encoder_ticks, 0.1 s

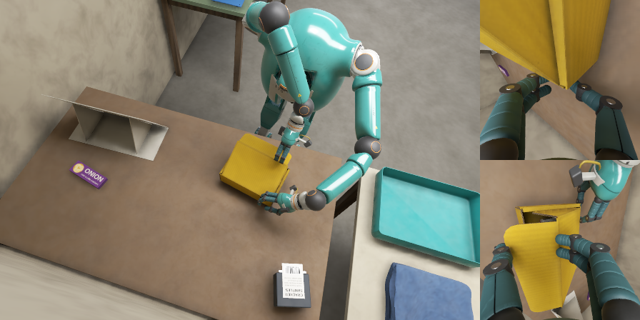R joints 149 9 -127 96 103 -39 107, 467 99 186, 50 0 -87, 87 -1 50, 71, tips 0 -87 140, 12 1 140, -12 1 140. L joints 67 42 -46 60 101 -64 -79, 619 122 67, 15 -67 -73, 12 75 -65, 26, tips 0 22 145, 12 -20 147, -12 -21 146. Torso joints 465. Base. Camera 1024 154 1146, -44 -18 -88, -46 89 5
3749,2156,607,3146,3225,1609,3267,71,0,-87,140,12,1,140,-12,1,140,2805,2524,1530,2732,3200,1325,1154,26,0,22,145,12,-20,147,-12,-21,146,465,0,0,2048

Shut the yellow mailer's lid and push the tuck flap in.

3756,2091,572,3182,2993,1592,3534,56,0,-62,151,12,9,146,-12,8,146,2800,2527,1532,2741,3207,1316,1141,28,0,23,146,12,-24,147,-12,-20,146,464,0,0,2048
